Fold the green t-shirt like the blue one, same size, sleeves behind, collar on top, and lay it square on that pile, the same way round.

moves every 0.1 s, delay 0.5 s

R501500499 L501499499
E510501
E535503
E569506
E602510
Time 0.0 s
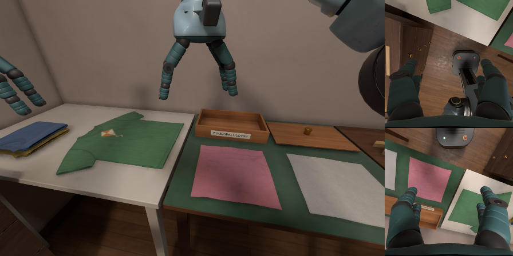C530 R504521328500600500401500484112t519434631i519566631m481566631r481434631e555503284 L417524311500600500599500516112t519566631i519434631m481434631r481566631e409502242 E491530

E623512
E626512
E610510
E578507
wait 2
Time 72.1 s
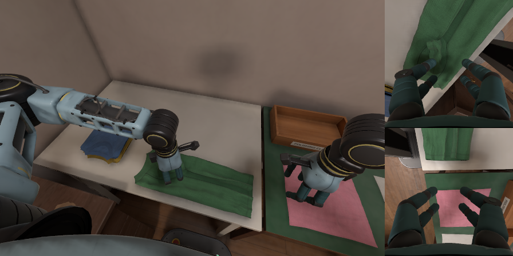C552 R577606287499600501527499596040t519472631i519528631m481528631r481472631e629544227 L485623306500600500530500405045t519531631i519469631m481469631r481531631e410554311 E514552

R516498497 L499499501
hold
hold
hold
hold
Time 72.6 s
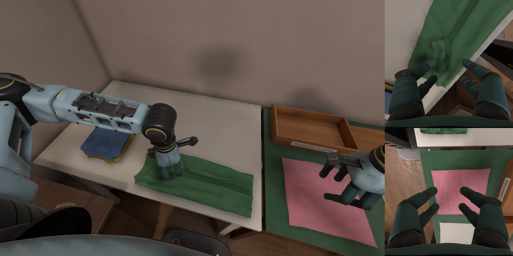C551 R597602284499600501527499596040t519472631i519528631m481528631r481472631e628551214 L484621308500600500530500405045t519531631i519469631m481469631r481531631e409553310 E514552

hold
hold
L498500499
hold
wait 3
L505499498500498499500t500495500i500505500m500505500r500495500
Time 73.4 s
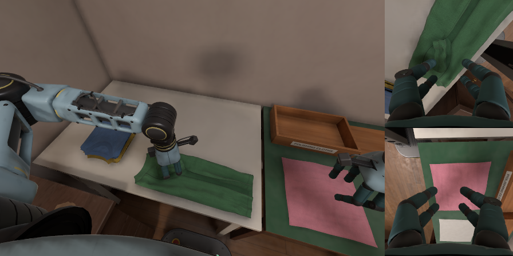C551 R599602284500600500527500596040t519472631i519528631m481528631r481472631e628551213 L484621309500600500530500405045t519531631i519469631m481469631r481531631e409553310 E514552

L511499497500495499500
L518499496500493499500t500495500i500505500m500505500r500495500
L521500495500492500500t500496500i500505500m500505500r500495500
L524499494500491500500t500493498i500511497m500511497r500489497e526498514
L525499494500490500500t500498500i500502500m500503500r500498500
L527499494500489499500t500492498i500511497m500511497r500489497
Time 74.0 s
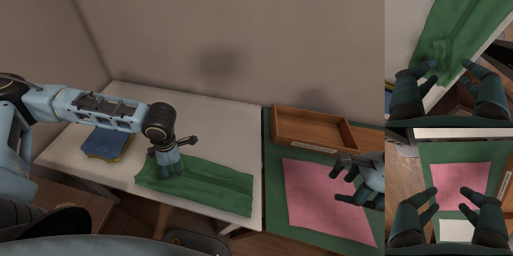C551 R599601284500600500527500596040t519472631i519528631m481528631r481472631e628551213 L485621308500600500532500405039t519528631i519472631m481472631r481528631e410553311 E514552

L529499493500488499500t500501501i500497501m500497501r500503501
L531500493500487499500t500502501
L533500492501486500500
L534500492501485500500
L535500491501485500500
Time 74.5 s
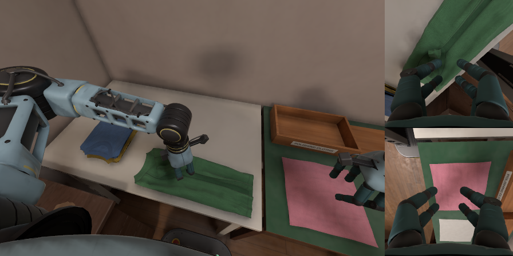C552 R599601284500600500527500596040t519472631i519528631m481528631r481472631e628551213 L495620307500600500544500410024t519521630i519480630m481480630r481520630e420552316 E514552

L537500491500484499500
L539502490500484499500
L541504490500483499500
L542505490500482499500e544504499
L542506490501482499500
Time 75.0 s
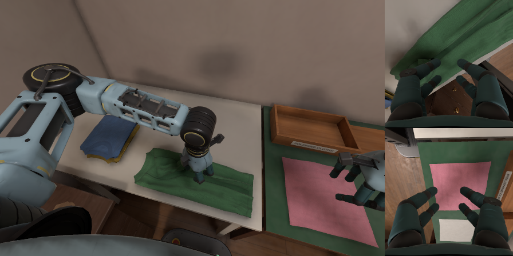C552 R599601284500600500527500596040t519472631i519528631m481528631r481472631e628551213 L508621304500600500560500420029t519523631i519477631m481477631r481523631e435554320 E514552

L540508490501482499500
L537509490501484499500e538514492
L534509491500485499500e529538488
L529509492500487499500e523560481
L524510493500488499500e519569475
